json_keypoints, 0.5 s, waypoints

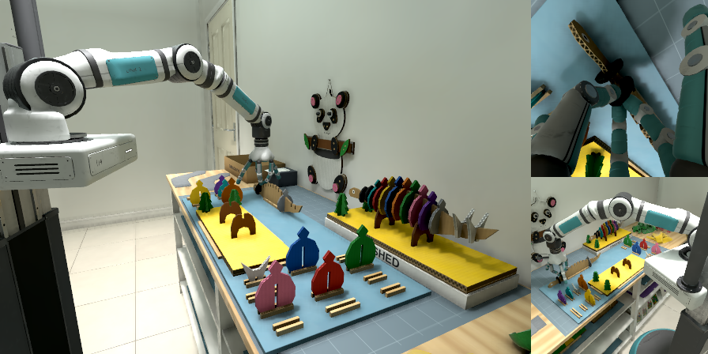R 565 505 81, 0 0 -100, 29 -96 0, 6, tips 0 -11 147, 95 -31 143, 7 9 147, -7 8 147, -95 -31 143. Base. Camera 435 -670 371, 12 97 -22, 99 -13 -1
{"arm": {"points": [564.9, 505.1, 200.7, 561.3, 517.7, 80.7, 568.9, 492.8, 80.7], "thumb": [0.0, -11.1, 146.6], "index": [94.6, -31.2, 142.9], "middle": [7.3, 8.6, 146.5], "ring": [-6.6, 8.4, 146.5], "little": [-94.6, -30.6, 143.0]}, "base": [0.0, 0.0, 0.000]}

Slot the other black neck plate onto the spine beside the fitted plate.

{"arm": {"points": [566.4, 501.4, 220.6, 562.0, 517.0, 100.6, 571.4, 486.3, 100.6], "thumb": [0.0, -14.3, 146.4], "index": [101.5, -33.1, 139.0], "middle": [9.3, 11.6, 145.5], "ring": [-8.6, 11.4, 145.5], "little": [-101.5, -32.6, 139.1]}}
